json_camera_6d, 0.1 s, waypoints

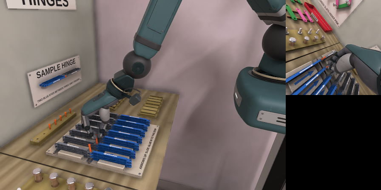R -136 114 561, -4 91 41, -99 0 -11, 0, tips 15 40 124, 24 54 125, 7 52 125. Base. Camera 414, 4 -91 -41
{"arm": {"position": [-0.136, 0.114, 0.561], "rotation": [0.101, 0.410, -0.906, -0.994, 0.000, -0.110], "gripper": 0.000, "thumb": [0.015, 0.040, 0.124], "index": [0.024, 0.054, 0.125], "middle": [0.007, 0.052, 0.125]}, "base": [0.000, 0.000, 0.000]}

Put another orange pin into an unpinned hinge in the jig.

{"arm": {"position": [-0.138, 0.116, 0.564], "rotation": [0.101, 0.409, -0.907, -0.994, 0.001, -0.111], "gripper": 0.000, "thumb": [0.016, 0.044, 0.123], "index": [0.023, 0.052, 0.125], "middle": [0.007, 0.051, 0.125]}, "base": [0.000, 0.000, 0.000]}
